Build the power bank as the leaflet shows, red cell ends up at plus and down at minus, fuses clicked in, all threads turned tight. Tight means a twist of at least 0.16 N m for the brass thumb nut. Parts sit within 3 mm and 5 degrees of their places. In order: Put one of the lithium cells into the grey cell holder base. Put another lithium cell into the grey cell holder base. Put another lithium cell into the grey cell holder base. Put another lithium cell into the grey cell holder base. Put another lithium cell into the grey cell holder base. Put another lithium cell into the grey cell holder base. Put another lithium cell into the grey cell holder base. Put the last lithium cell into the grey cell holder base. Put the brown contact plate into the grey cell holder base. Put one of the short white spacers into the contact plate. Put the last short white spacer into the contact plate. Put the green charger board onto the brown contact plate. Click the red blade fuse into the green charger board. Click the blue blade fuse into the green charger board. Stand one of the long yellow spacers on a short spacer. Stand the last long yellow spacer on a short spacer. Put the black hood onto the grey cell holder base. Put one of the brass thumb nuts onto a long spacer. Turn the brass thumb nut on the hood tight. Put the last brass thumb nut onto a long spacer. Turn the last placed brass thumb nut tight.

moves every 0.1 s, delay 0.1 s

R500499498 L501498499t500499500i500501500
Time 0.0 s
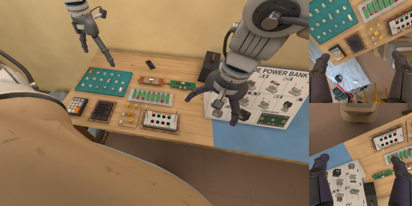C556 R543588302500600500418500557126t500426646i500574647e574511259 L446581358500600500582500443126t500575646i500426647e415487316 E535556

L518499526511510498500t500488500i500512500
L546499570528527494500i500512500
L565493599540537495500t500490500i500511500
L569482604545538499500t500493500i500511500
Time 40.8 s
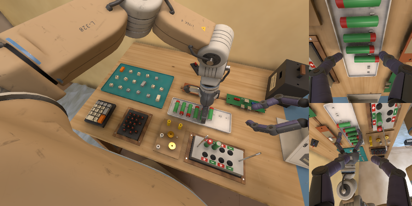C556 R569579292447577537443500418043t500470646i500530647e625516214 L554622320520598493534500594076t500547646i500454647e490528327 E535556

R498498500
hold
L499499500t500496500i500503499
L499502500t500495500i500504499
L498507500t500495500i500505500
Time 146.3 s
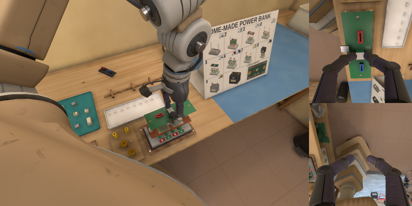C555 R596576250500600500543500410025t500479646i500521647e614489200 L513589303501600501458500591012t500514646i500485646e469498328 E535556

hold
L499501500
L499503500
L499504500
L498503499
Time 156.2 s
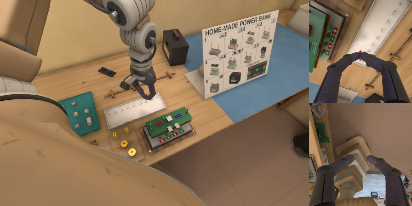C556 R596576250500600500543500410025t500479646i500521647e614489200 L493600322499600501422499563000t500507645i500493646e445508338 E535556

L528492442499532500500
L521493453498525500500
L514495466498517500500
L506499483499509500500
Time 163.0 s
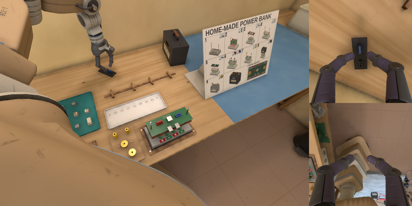C556 R596575249500600500543500410025t500479646i500521647e615489199 L438618387500600499452499413024t500521646i500480646e421528340 E535556

hold
hold
hold
L502497498
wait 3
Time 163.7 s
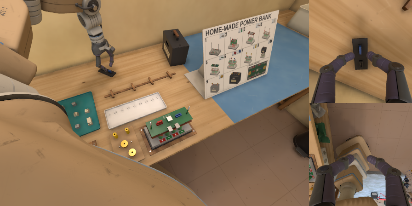C556 R596575250500600500543500410025t500479646i500521647e615489200 L439618387500600499451499413024t500521646i500480646e421528340 E535556

L501503498501499500500t500495500i500504500
L502508498
L502510498500499500500t500495500i500504500
L501509498t500495500i500504500e504512503
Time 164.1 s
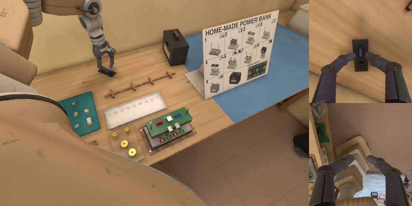C556 R596575250500600500543500410025t500479646i500521647e615489200 L439620387500600500452500412017t500516646i500483646e421528340 E535556

L500505498t500495500i500504500
Lt500495500i500504500
Lt500495500i500504500
Lt500495500i500504500
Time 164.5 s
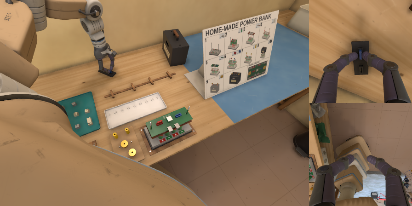C556 R596576250500600500543500410025t500479646i500521647e615489200 L439623387500600500453500412006t500510646i500487646e421532340 E535556

Lt500495500i500504500
Lt500496498i500506498
Lt500486492i500521489
Lt500478486i500533479
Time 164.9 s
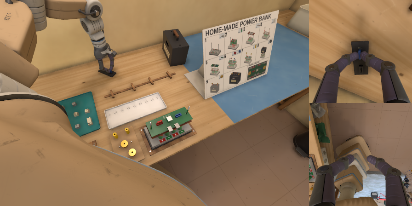C556 R596576250500600500543500410025t500479646i500521647e615489200 L439623387500600500453500412001t500507646i500489647e421532340 E535556

Lt500475484i500536475
Li500536476
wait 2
L501490498
L502481497500501500500
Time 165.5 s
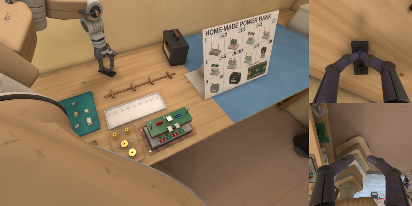C556 R596576250500600500543500410025t500479646i500521647e615489200 L439623387500600500453500412000t500505645i500490646e421532340 E535556

L508473491501506500500
L516472482500512500500
L527477471500521500500
L537485463500529500500
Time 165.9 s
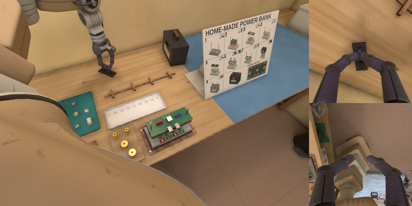C556 R596576250500600500543500410025t500479646i500521647e615489200 L443614384500600500445500416000t500505645i500490646e418527339 E535556

L544489457500533500500
L546490455499534500500e514488503
L546490454499535501500e521482504
L546490454499535500500e527483505
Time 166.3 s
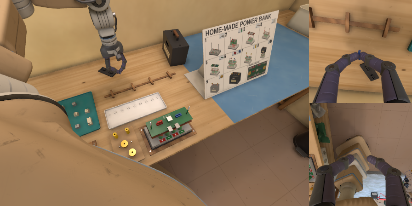C556 R596576250500600500543500410025t500479646i500521647e615489200 L460609367500600501414501449000t500505645i500490646e418523338 E535556

L547489453499536500500e532484505
L547489453499536500500
L547490453499536500500
L547490453498536500500
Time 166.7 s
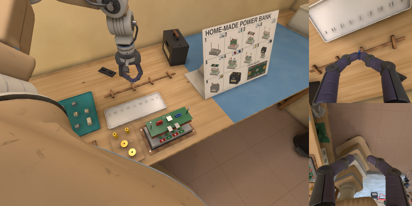C556 R596576250500600500543500410025t500479646i500521647e615489200 L479605349499600502400499498000t500505645i500490646e430516340 E535556

L547490454498536500500
L547490454499536500500e553487494
L546490453499535500500e554487489
L545490455499534499500e552489485
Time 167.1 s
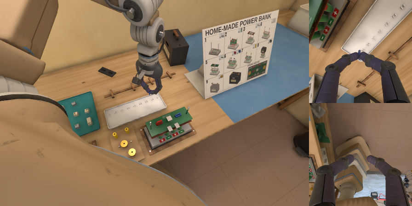C556 R596576250500600500543500410025t500479646i500521647e614489200 L498601330499600501413499548000t500505645i500490646e451511339 E535556

L542491457499533499500e548491482
L539492460499531500500
L530493469499524500500
L520495480499515499500
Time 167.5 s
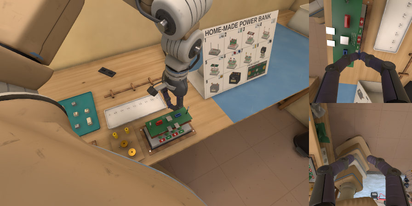C555 R595576250500600500543500410025t500479646i500521647e614489200 L517598312499600501445499584000t500505645i500490646e472506332 E535556

L509499490500508499500
L502501497
L499501500
Lt500477486i500536475
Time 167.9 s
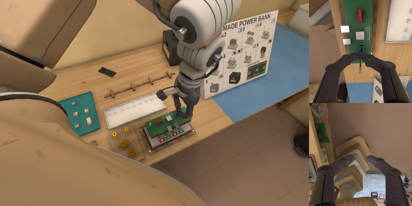C555 R595576250500600500543500410025t500479646i500521647e614489200 L522597307499600501458499591000t500505645i500490646e478506328 E535556

hold
hold
hold
hold
L497500500
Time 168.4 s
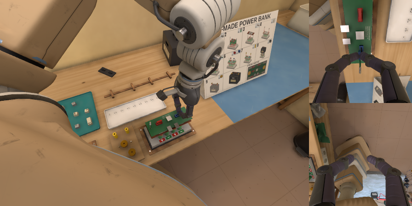C555 R595576250500600500543500410025t500479646i500521647e614489200 L522598307499600500458499591000t500505645i500491645e478506328 E535556

hold
hold
L498499500
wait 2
L498500501496500500500
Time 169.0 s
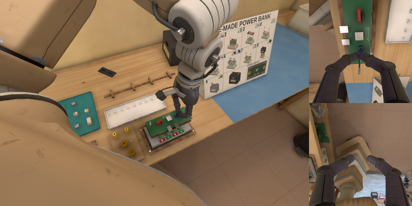C555 R595576250500600500543500410025t500479646i500521647e614489200 L522598307499600500458499591000t500505645i500491645e478506329 E535556

L498502503491500500500
L498502504492500499500
hold
hold
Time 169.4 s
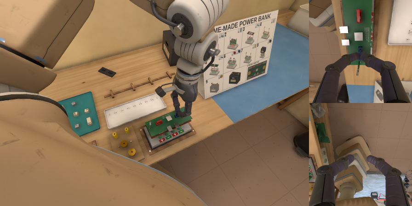C555 R595576250500600500543500410025t500479646i500521647e614489200 L522599308500600492458507590000t500505645i500491645e474509331 E535556

hold
L499499499
hold
hold
L499501499
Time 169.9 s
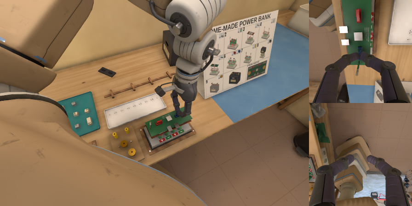C555 R595576250500600500543500410025t500479646i500521647e614489200 L522599308500600491458508590000t500505645i500491645e474509332 E535556

L499503499
L499503499
L499502500499500500500
hold
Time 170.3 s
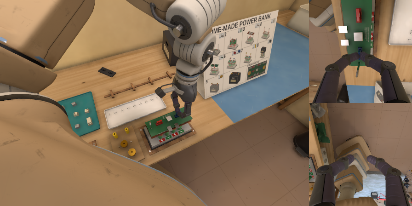C555 R595576250500600500543500410025t500479646i500521647e614489200 L522600308500600491458508590000t500505645i500491645e475510332 E535556

L498501500500500500500
hold
hold
L499504499499500501500
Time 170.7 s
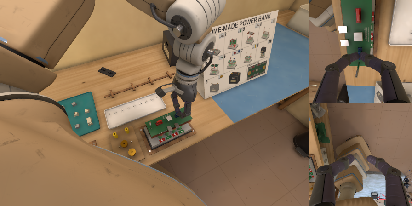C555 R596576250500600500543500410025t500479646i500521647e614490200 L522600308500600491458508590000t500505645i500491645e474510332 E535556

L499508499
L499510499
L498511499t500476485i500535477
L498511499
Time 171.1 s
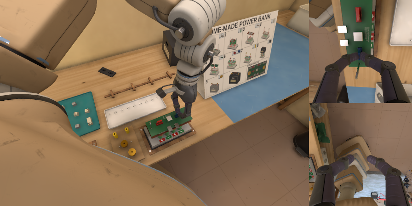C555 R596576250500600500543500410025t500479646i500521647e614490200 L522602308499599490458509590000t500505644i500490645e475511332 E535556

L497512499
hold
hold
L498504499
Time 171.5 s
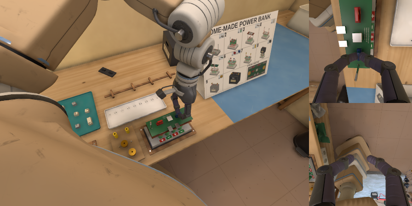C555 R596576250500600500543500410025t500479646i500521647e615490201 L522603308500599490458509590000t500503643i500489645e475512333 E535556

L498499499
L498499499500501501500
hold
hold
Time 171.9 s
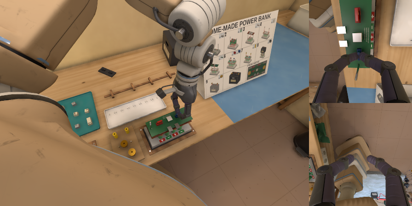C555 R596576250500600500543500410025t500479646i500521647e614490200 L522602308499599490459509591000t500504644i500489645e475511332 E535556

L498499500t500483490i500529484
L498498500t500494497i500511496
L498493500t500501500i500499500
L499485499t500503500i500497500
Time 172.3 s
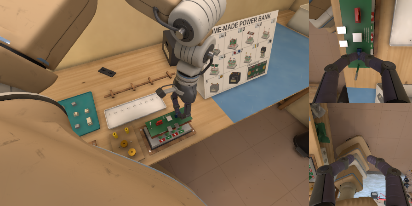C555 R595576250500600500543500410025t500479646i500521647e614489200 L522602308498599490459509591000t500505644i500489646e475511332 E535556

L499470499503500500500t500504500i500496500e496478492
L499457499506500499500t500518501i500485500e495468486
L499459498507500499500i500488500e496470485
L499469498506500499500i500492501
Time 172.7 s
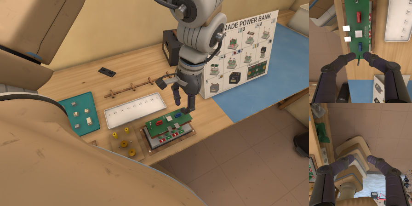C555 R595576250500600500543500410025t500479646i500521647e614489200 L522588308500600495459504591021t500517645i500479646e473503329 E535556

L499484499504500500500
hold
Lt500501501
hold
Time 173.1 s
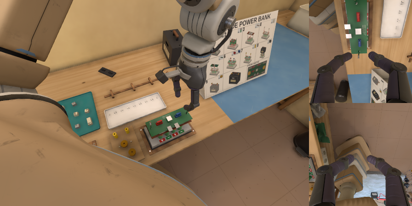C555 R596576250500600500543500410025t500479646i500521647e614490200 L522583308500600500459500591033t500525646i500475647e473497326 E535556

L498499499 B500500501
B503497509
B507491525
B513484542
B517479556
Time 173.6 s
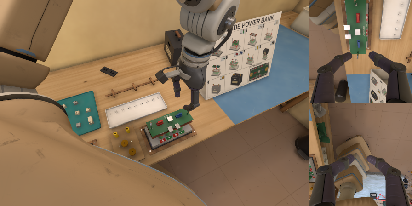C555 R596576250500600500543500410025t500479646i500521647e615490200 L522583308500600500459500591034t500525646i500475647e474497326 E535556

B520477563
B521476567
B520477566
B517480556
